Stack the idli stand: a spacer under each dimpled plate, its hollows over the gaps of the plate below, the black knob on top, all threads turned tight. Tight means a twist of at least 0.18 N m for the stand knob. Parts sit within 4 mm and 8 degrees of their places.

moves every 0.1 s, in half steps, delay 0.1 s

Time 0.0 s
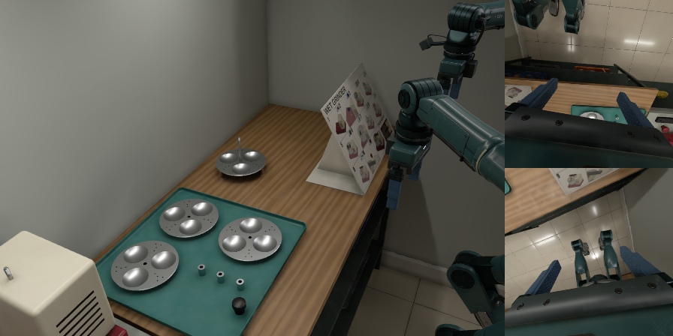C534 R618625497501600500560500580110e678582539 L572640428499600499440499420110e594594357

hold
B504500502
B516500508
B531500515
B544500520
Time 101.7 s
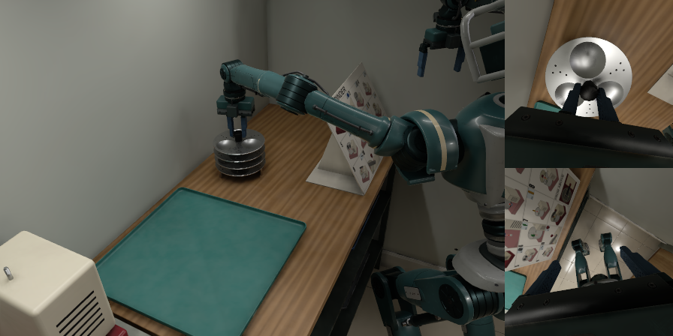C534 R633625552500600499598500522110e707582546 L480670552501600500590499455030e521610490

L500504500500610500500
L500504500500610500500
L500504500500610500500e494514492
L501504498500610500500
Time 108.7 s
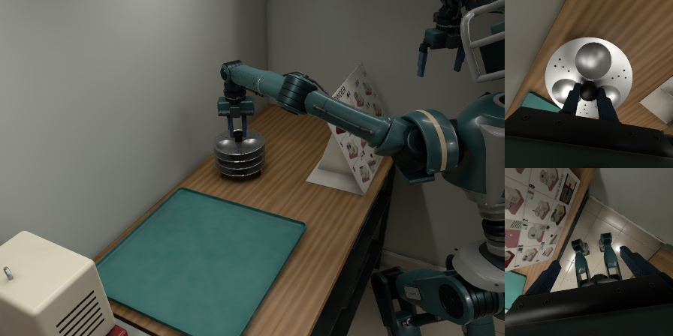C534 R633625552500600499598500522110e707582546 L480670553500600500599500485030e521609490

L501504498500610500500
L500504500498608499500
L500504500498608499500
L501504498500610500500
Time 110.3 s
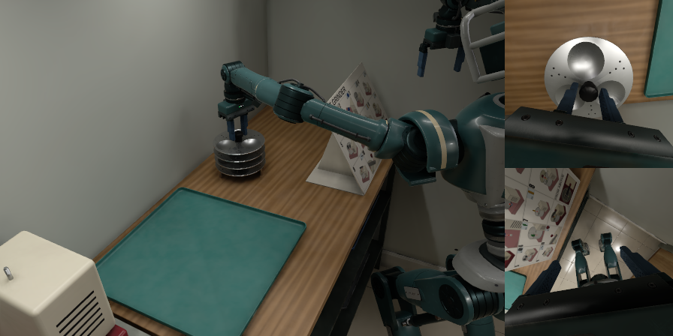C534 R633625552500600499598500522110e707582545 L480671552500600500425500434042e519614488

L500498500500492500500
L500498500500454500500
L500498500500412500500
L500496500500394500500
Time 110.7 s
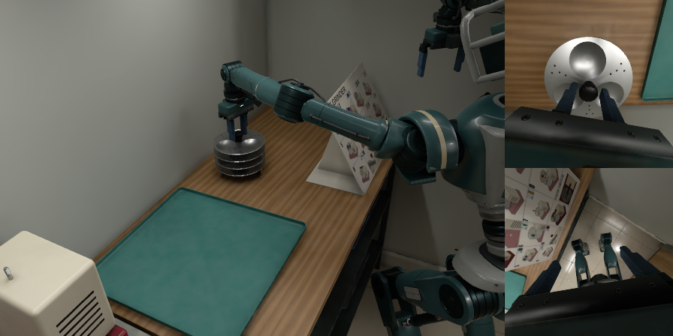C534 R633625552500600499598500522110e707582545 L480670552500600500436500423042e519613488

L500498500500390500500e501498503
L500500500500390500500
L500502500500390500500
L502498501500392500500
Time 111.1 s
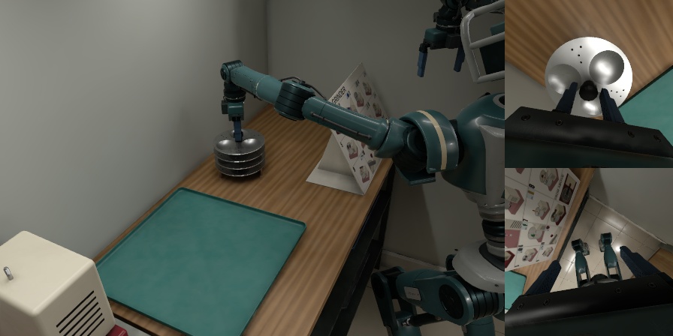C534 R633625552500600499598500522110e707582545 L480670552500600499513499401042e520612489

L500500500500392500500
L500500500500390500500
L500500500500390500500e502496501
L500500500500392500500
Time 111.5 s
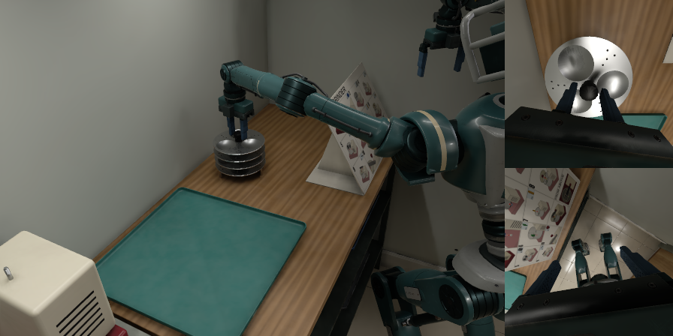C534 R633625552500600499598500522110e707582545 L480670552500600500582500443042e521610490

L500502500500390500500
L499500502500390500500
L500500500500392500500
L500500500500392500500
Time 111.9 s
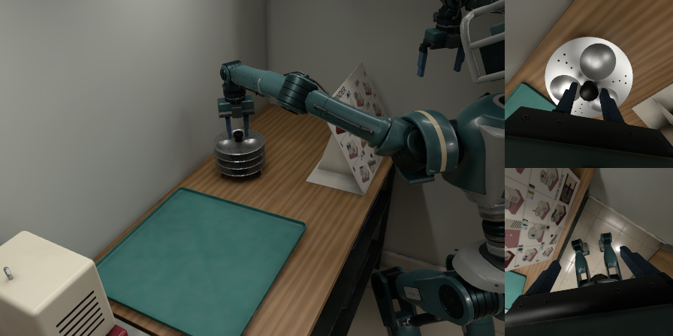C534 R633625552500600499598500522110e707582545 L480670552500600500595500532042e522608491

L500500500500390500500
L500500500500390500500e503492503
L500500500500390500500
L500500500500390500500
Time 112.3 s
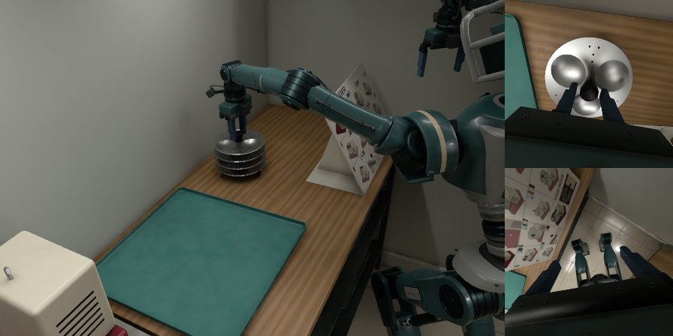C534 R633625552500600499598500522110e706582545 L480670552500600500550500587042e523607491

L500500500500392500500
L500498500500392500500
L500500500500390500500
L500500500498390499500e508494509
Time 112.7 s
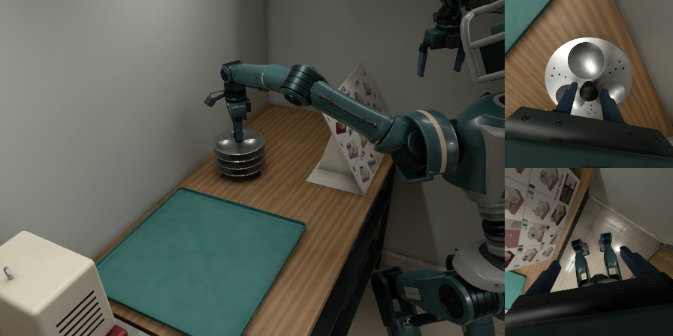C534 R633625552500600499598500522110e707582545 L480670553500600501470499595042e525604493

L500500500498392499500
L500502500500390500500
L500500500500398500500
L500498500500438500500
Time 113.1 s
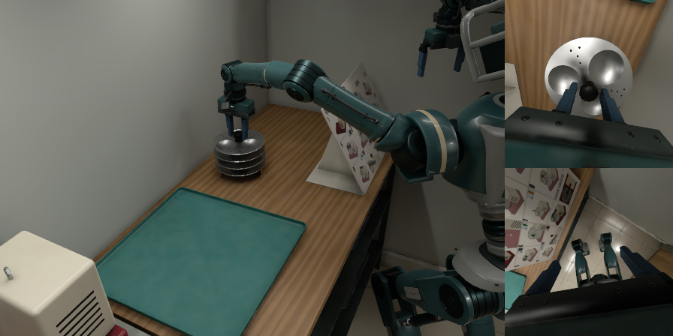C534 R633625552500600499598500522110e707582546 L480670552499600500409499541042e527602495

L500500500500478500500
hold
L500500500500500500460
L500500500500502500460
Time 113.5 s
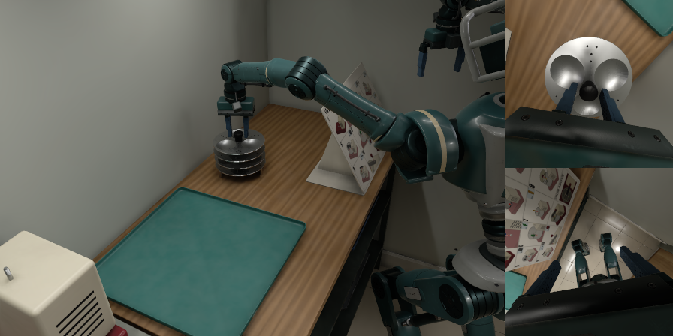C534 R633625552500600499598500522110e707582546 L480670553499600500401499514042e528601496

L500500500500502500460
L500500500500500500466
hold
hold
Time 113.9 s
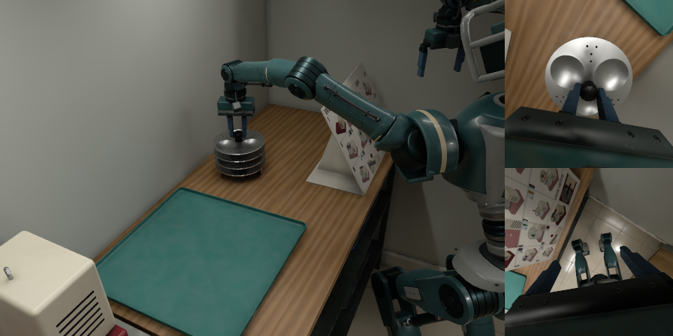C534 R633625552500600499598500522110e707582546 L480670553499600500401499515030e528601496

L500500500500508500500
L500502500500544500500
L500504500500582500500
L500504500500600500500
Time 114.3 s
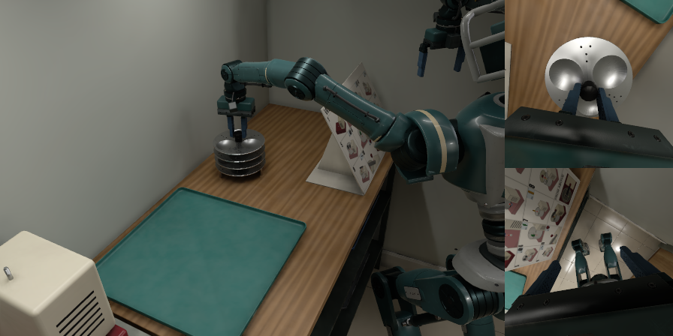C534 R633625552500600499598500522110e707582546 L480670553499600500407499537030e527602496

L500504500500604500500
L500504500500606500500
L500504500500606500500
L500504500500604500500
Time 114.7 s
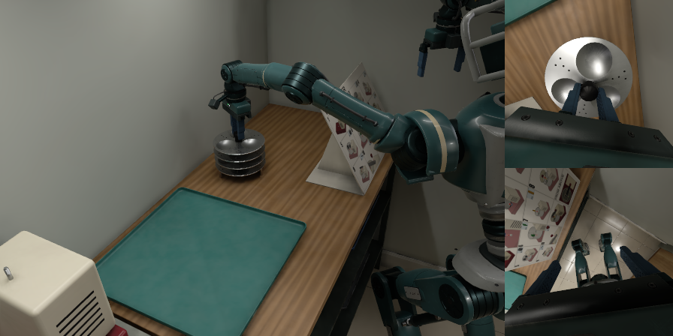C534 R633625552500600499598500522110e707582546 L480670553499600500461500592030e525604494

L500504500500604500500
L500504500500604500500
L500504500500604500500
L500504500500606500500e488518492
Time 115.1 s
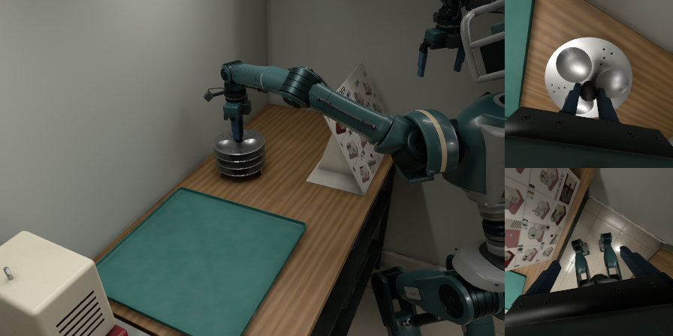C534 R633625552500600499598500522110e707582546 L480670553500600500538500593030e523606492

L500504500500606500500
L500504500500604500500
L501504498498604499500
L501504498498604499500
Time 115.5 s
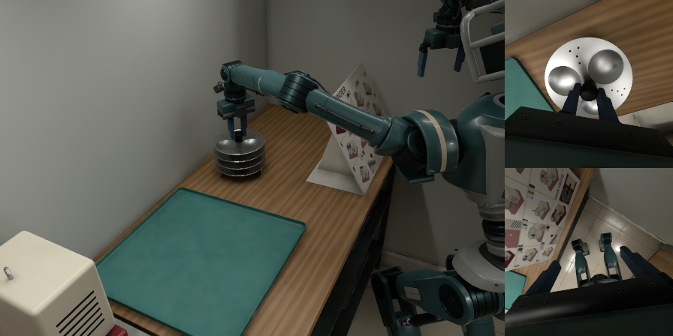C534 R633625552500600499598500522110e707582545 L480670553500600500593500538030e522608490

L500504500500604500500
L500506500500606500500
L501508498500606500500
L501510498500604500500
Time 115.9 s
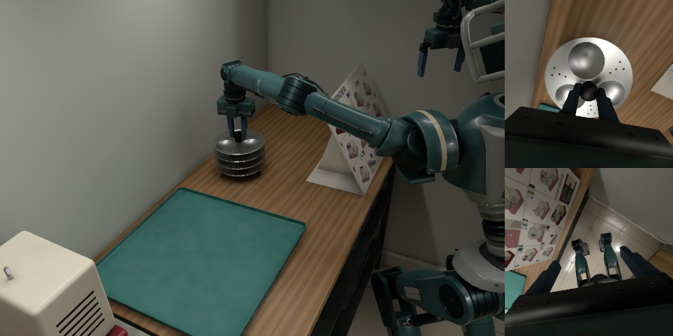C534 R633625552500600499598500522110e707582545 L480670553500600500592500460030e521610490

L501512498500604500500
L501512498500604500500
L501514498498606499500
L501514498498606499500e493516496
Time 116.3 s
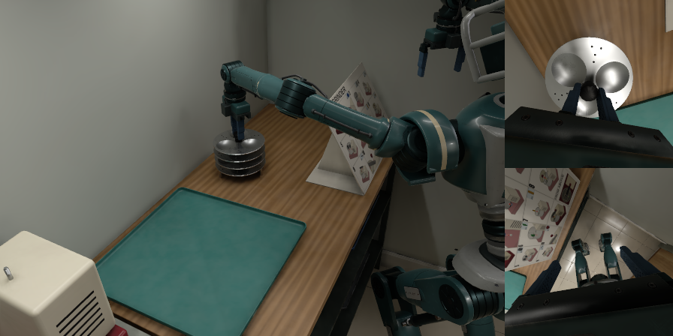C534 R634625552500600500598500522110e707582545 L480670553500600500537500407030e520611489

L499514497498604499500
L499514497498604499500
L499514497498600499500
L501514498498564499500
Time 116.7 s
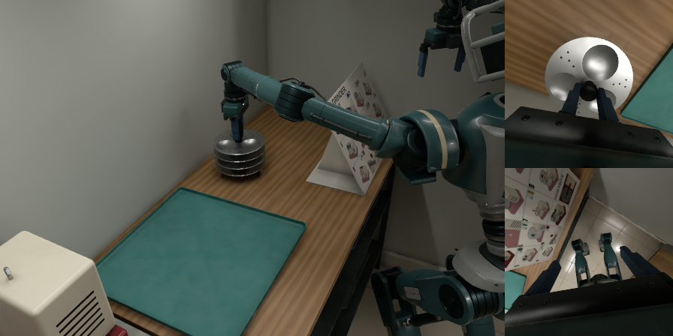C534 R634625552500600500598500522110e707582545 L480670553499600500461500408031e519613489

hold
L498514499500506500500
hold
hold
L498514499498502499520
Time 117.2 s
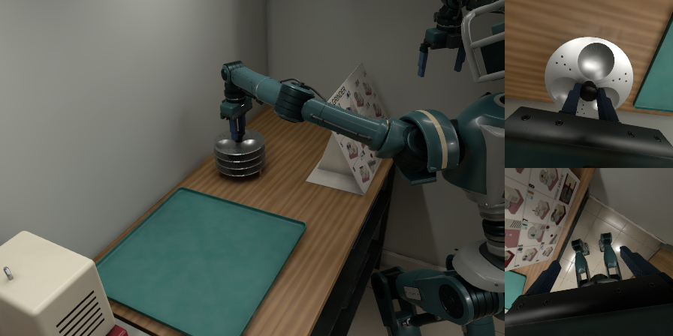C534 R634625552500600500598500522110e707582545 L480671553499600500445500417030e519614488

hold
hold
hold
hold
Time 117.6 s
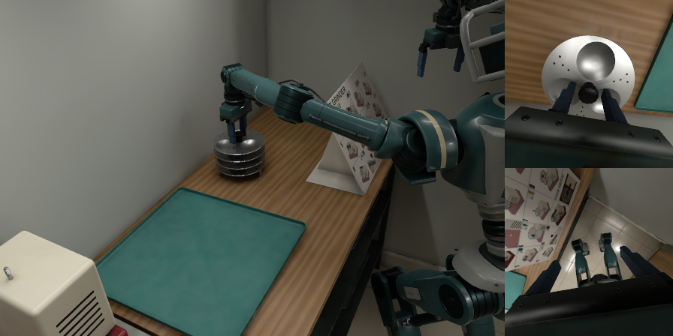C534 R633625552500600499598500522110e707582545 L480672552500600499444499417050e519614489

hold
L500498500
L500486500
L500472500
L502454501
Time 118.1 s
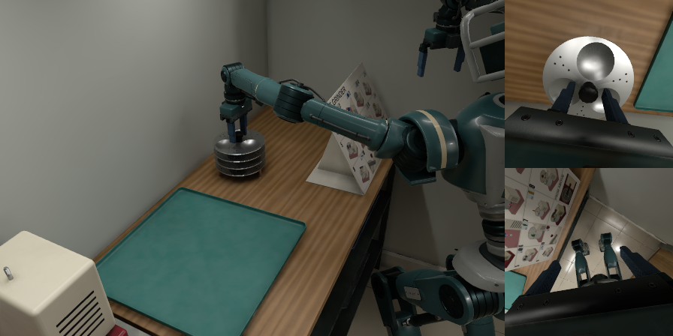C534 R633625552500600499598500522110e707582545 L480671552500600499444499417050e519614489

L502438501
L500428500
L500428500
L500434500
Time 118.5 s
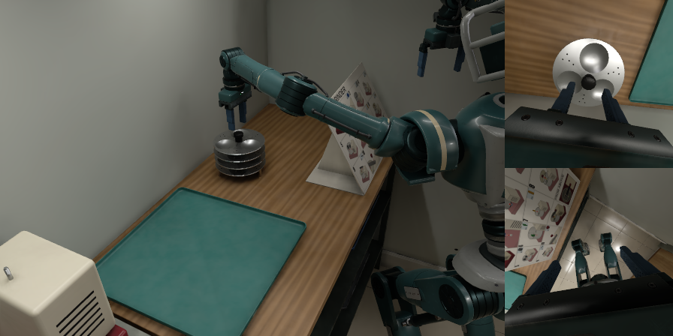C534 R633625552500600499598500522110e707582545 L480656552499600499444499417050e522608491

L500442500
L500460500
L500478500
L500492500
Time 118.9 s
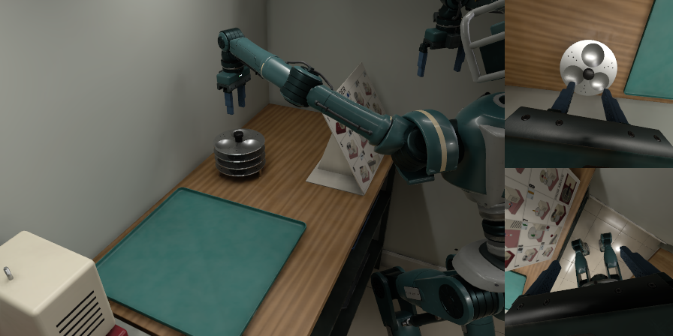C534 R633625552500600499598500522110e707582545 L480646552500600499444499417050e524605494

L500498500
hold
hold
hold
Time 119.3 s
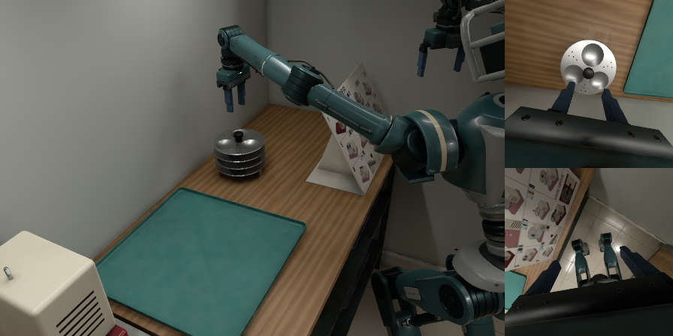C534 R633625552500600499598500522110e707582545 L480645552500600499444499417050e525605494

hold
hold
hold
hold
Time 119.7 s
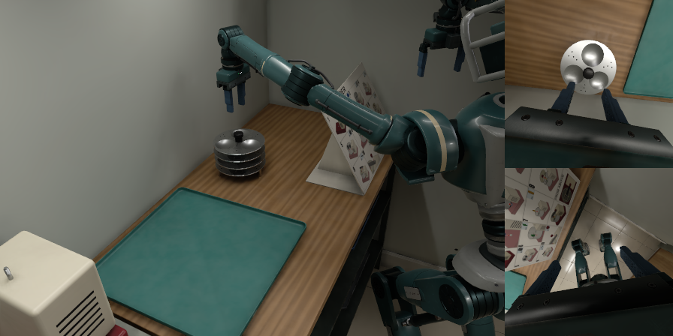C534 R633625552500600499598500522110e707582545 L480645552500600499444499417050e525605494

hold
hold
hold
hold
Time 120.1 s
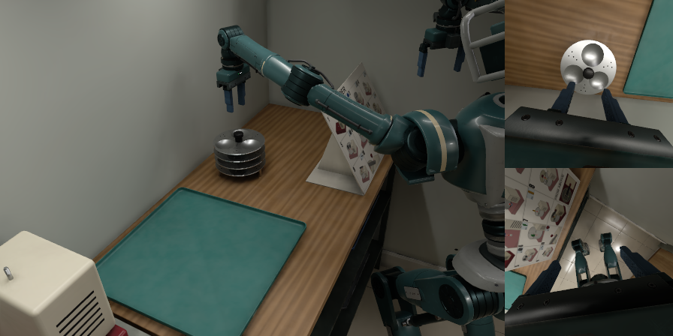C534 R633625552500600499598500522110e707582545 L480645552500600499444499417050e525605494

done
